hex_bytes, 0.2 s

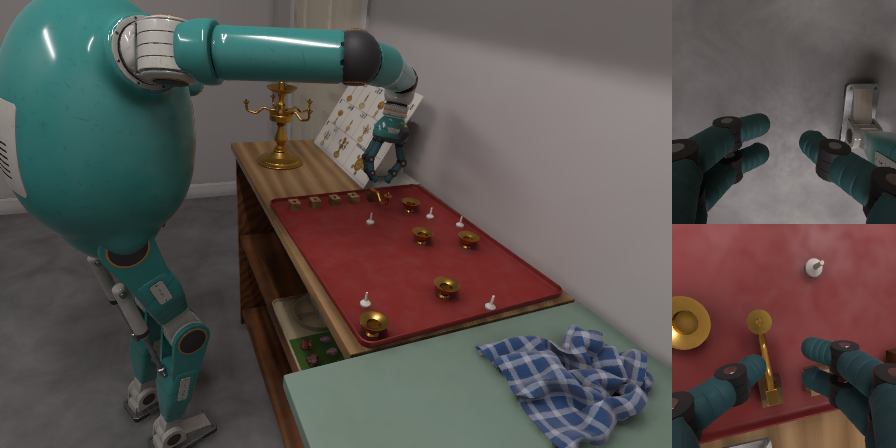R 148 400 1009, -11 97 -22, -94 -17 -30, 24, tips 0 -21 145, 12 20 147, -12 20 146. L -602 887 1285, 1 100 1, 70 0 -71, 20, tips 0 19 146, 12 -18 147, -12 -18 147. Base. Camera 1314, 4 48 88, 100 -8 0

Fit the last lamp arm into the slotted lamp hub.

87E78483981580E766CF4800800800800800800800800800800800800800800800D6C800800800800800800800800800800800800
